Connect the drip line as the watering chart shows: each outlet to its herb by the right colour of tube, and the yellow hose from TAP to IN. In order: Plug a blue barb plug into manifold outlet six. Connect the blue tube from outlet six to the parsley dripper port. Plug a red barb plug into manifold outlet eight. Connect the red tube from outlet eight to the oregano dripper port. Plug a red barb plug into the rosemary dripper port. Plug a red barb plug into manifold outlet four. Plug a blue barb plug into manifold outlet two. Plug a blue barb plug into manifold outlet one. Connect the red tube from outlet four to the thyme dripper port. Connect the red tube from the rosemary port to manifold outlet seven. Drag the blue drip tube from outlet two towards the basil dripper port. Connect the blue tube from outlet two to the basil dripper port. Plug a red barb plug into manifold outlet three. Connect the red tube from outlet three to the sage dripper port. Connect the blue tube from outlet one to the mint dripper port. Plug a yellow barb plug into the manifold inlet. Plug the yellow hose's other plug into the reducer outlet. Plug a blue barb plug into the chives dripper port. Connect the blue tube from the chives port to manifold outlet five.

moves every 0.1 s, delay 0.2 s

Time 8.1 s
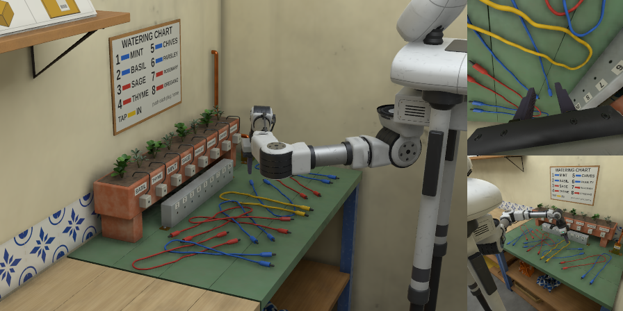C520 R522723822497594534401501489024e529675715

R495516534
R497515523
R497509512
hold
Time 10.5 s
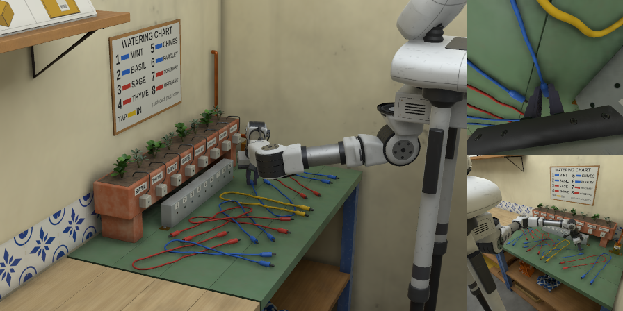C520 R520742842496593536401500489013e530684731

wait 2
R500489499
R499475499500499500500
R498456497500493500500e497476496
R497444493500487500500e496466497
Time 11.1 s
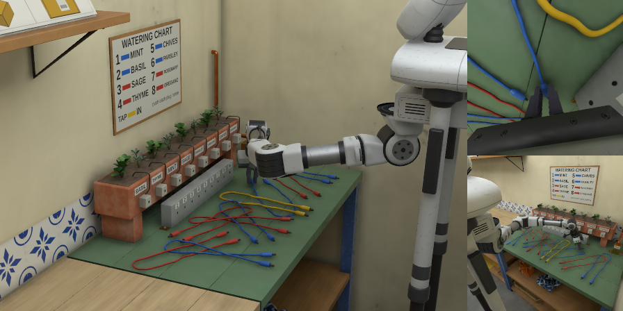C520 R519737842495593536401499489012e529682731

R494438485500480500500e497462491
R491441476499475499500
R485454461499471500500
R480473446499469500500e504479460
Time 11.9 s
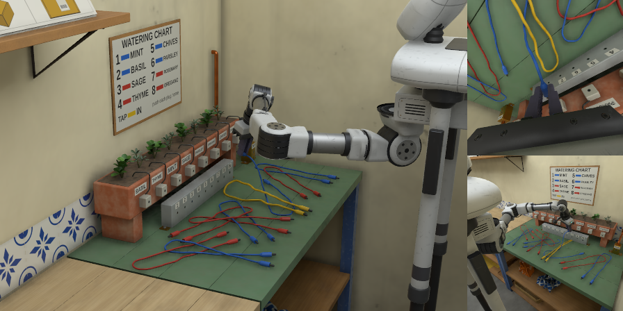C520 R508707813474594524432500427012e530662709

R487553477499480500500
R487552491500486500500e500524501
R486540500500493500500e499516506
R485525504
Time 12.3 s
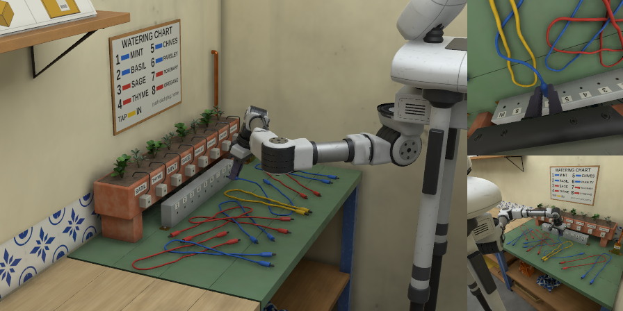C520 R501727801469594515456500410012e531672703

R490511503
R496504501500500500500
hold
hold
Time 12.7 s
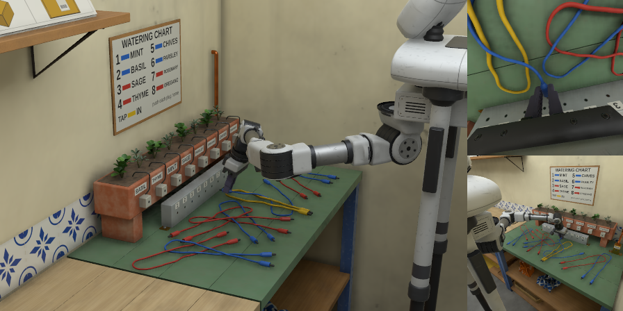C520 R497734803469594514458500409012e531674705

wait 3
R495499507
R490499513
R488499517
R488499515500500501500
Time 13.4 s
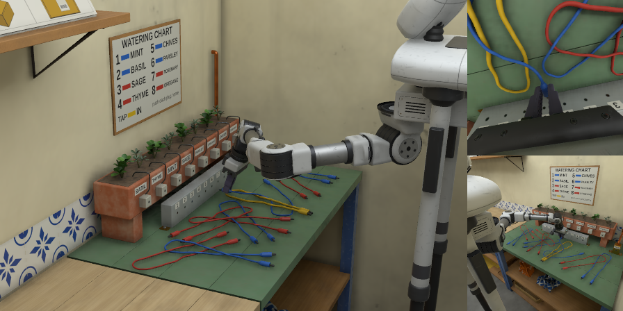C520 R495733804469594514458500409012e530675708

R490499511
R493499506
R494500503
R493500502
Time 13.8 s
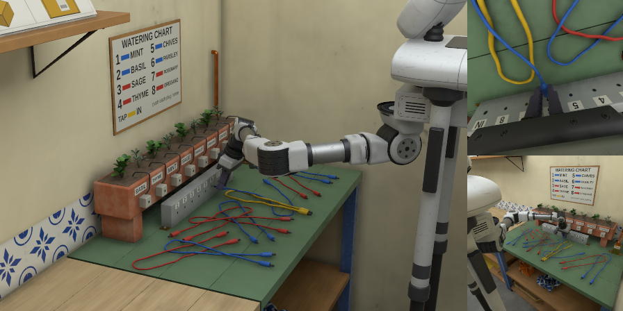C520 R491733810469594514458500409012e529675714

R492500503
R491499505e499496505
R489500505
R489500505
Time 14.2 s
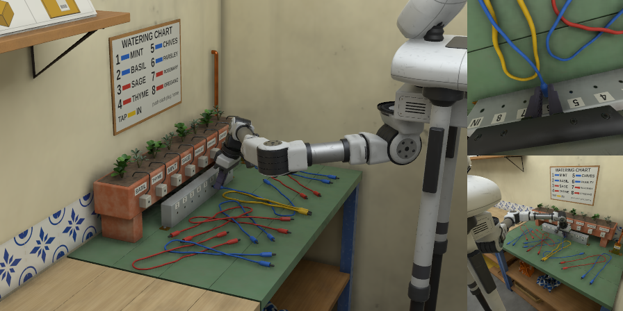C520 R489733811469594514459500409012e529675715

R489500505
hold
hold
R498499502
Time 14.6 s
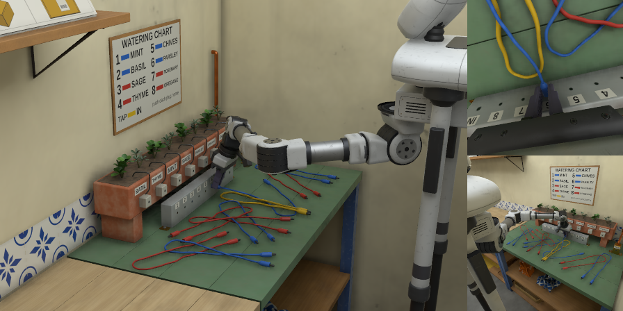C520 R487733811470595513458499409012e529674717

R501499500
R502499500
R502499500501501501500
hold
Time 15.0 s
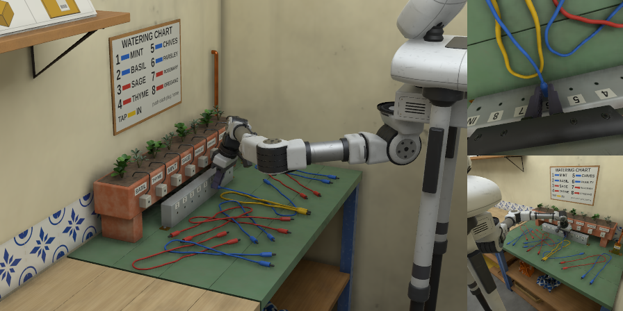C520 R487733811469594514459499409012e529674716

hold
R501499500500500500510
R501499501500500500509
hold
hold
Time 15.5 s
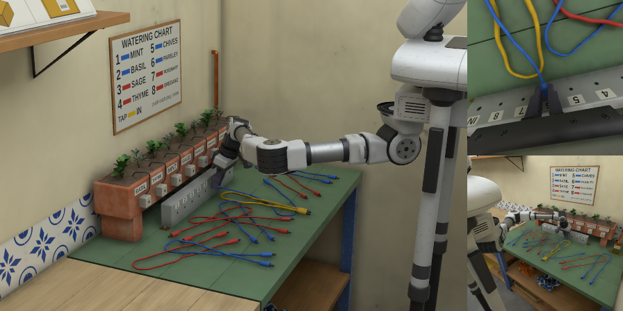C520 R487733811468594514458500409012e529675716

hold
hold
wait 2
R504490499
R512481501500501500500
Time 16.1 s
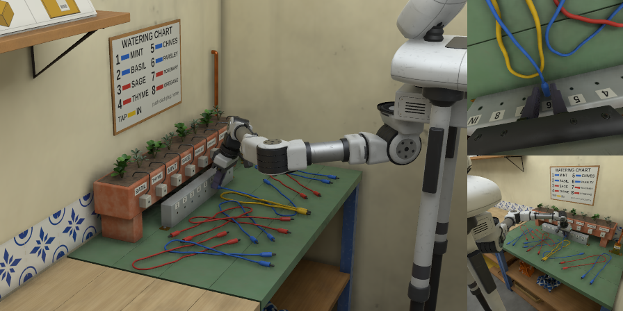C520 R488733811468594514458500409021e529675716

R528478510500506500500e500488498
R543484520500512499500e499491504
R551491533500520499500e498495513
R552499541500526499500e497499523
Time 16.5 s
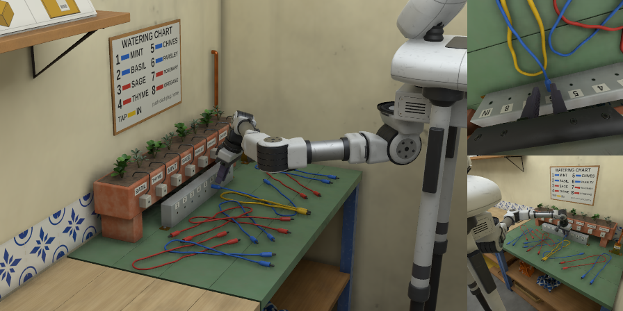C520 R496726814469594516453500412021e529671715

R550501547500529499500e498501529
R549505546500529499500e498505532
R545507544500525500500e500506534
R540514537500520500500e501509532
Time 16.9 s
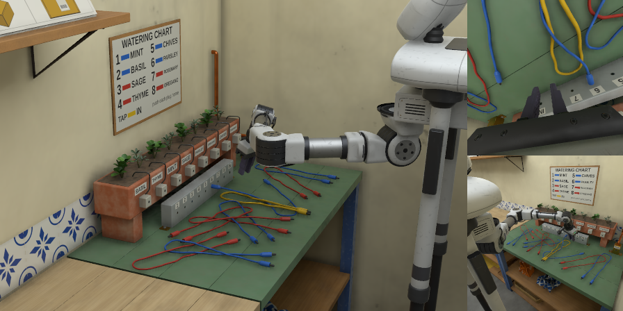C520 R517725830477594526425500434021e528671726

R529512528500512500500
R520514516500506499500
R510507508
hold
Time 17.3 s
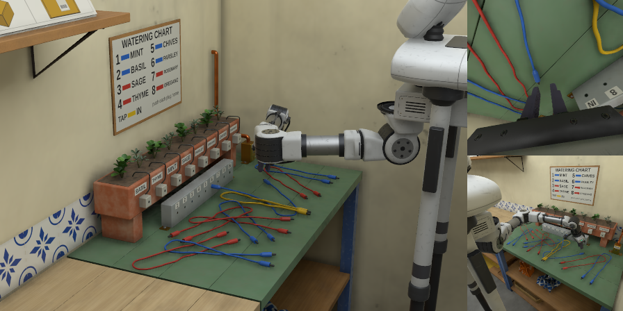C520 R532730843484594530411499455021e529674737

hold
hold
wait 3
R500508499501500501500
R500515499
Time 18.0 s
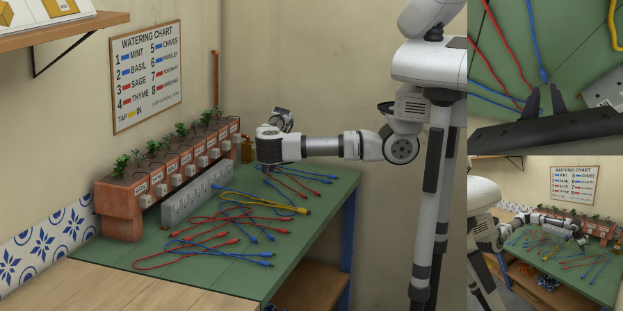C520 R534731845485594531411500455021e529675737

R500520499
R500519499501500500500
R500517499e501507499
R500512500e500502498
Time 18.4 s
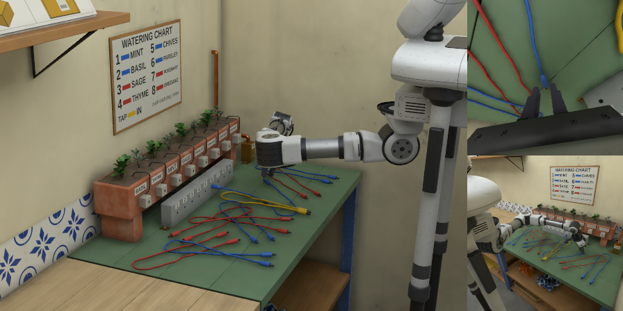C520 R534737844484594531411500455021e529679736

R500506500e500501500
hold
hold
R500500500500500500479
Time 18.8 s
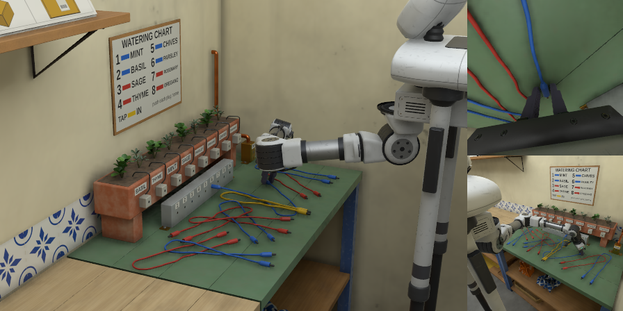C520 R534742844484593532411500455021e530680736

hold
hold
hold
hold
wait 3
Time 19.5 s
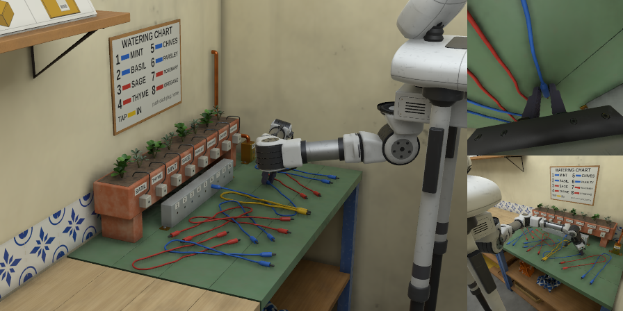C520 R534742844484593532411500455013e530680736

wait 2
R500489500
R499475499
R497458497500496501500e498479499
R494446495500491500500e498471499
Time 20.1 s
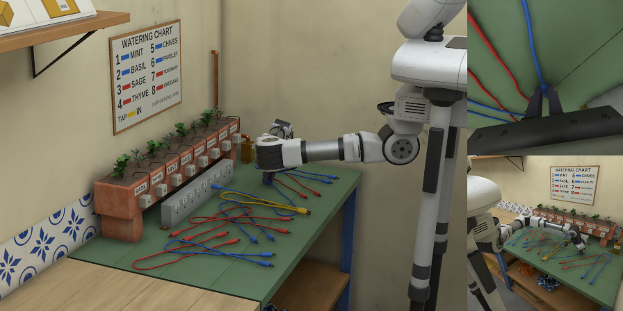C520 R534739844484593532411500455013e529678736

R489440490500486500500e498467496
R484441483499483500500
R474452472499481500500e500472483
R465465462500480499500e501478472
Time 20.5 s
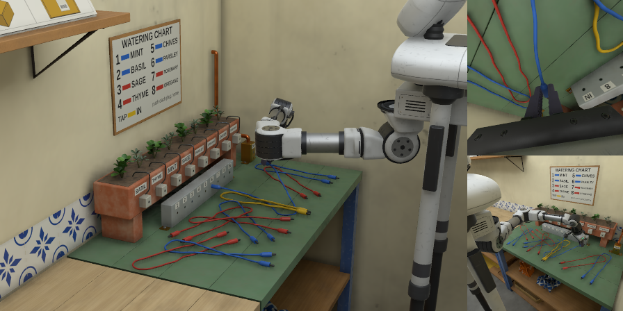C520 R531720842480593530416500446012e529669735

R457481455500479499500
R455491452499479500500
R454499451499481500500e503499465
R455504452500483500500e504502466
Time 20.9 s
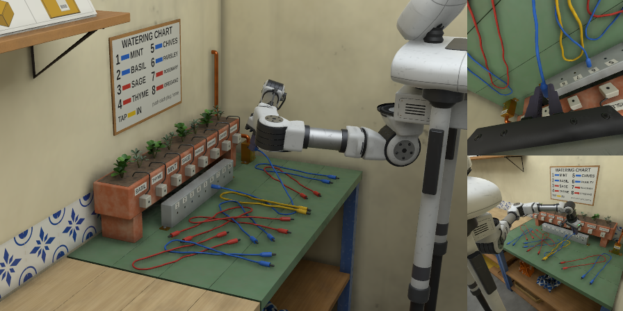C520 R515704825473594522437501422012e529660721

R458512460500487500500e504504473
R463520472499491500500
R471519488
R478514499500498500500
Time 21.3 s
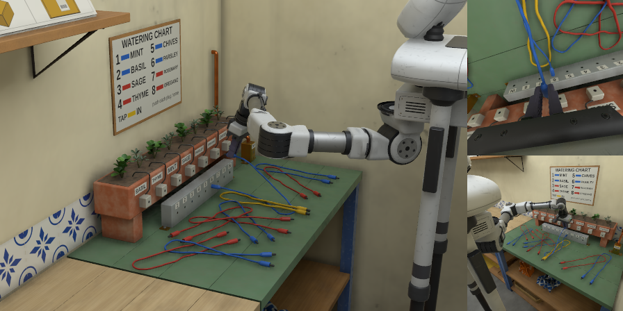C520 R497707808469594516456500410012e530662710

R488507503
hold
hold
hold
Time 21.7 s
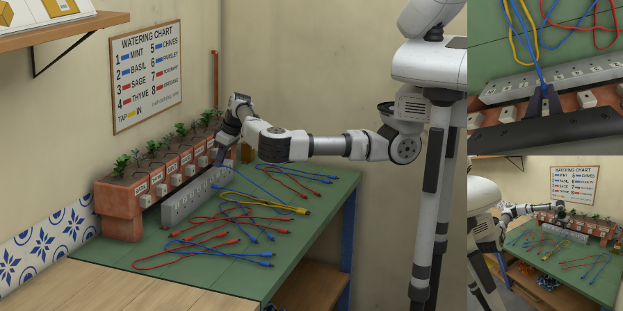C520 R489712807469594514459500409012e529665711

hold
hold
hold
R496500507500500501500
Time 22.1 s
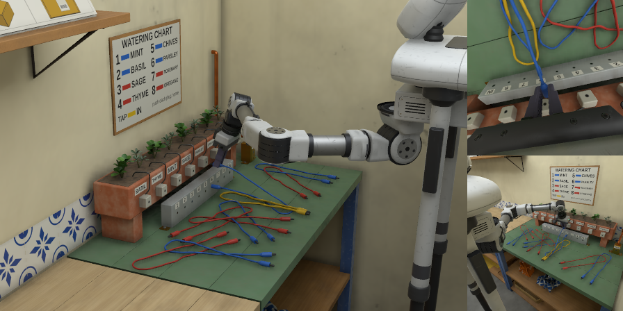C520 R489712807469594514459500409012e529665711

R492500514501501502500
R492500513
R494500506
R494499503
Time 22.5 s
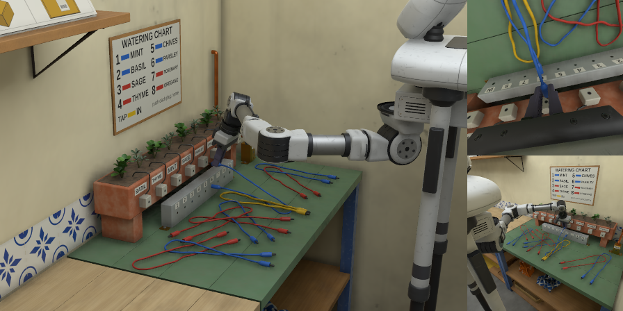C520 R487712810468593515458500409012e529665715

R493500503
R492500503
R491500504
R489500505e499498507
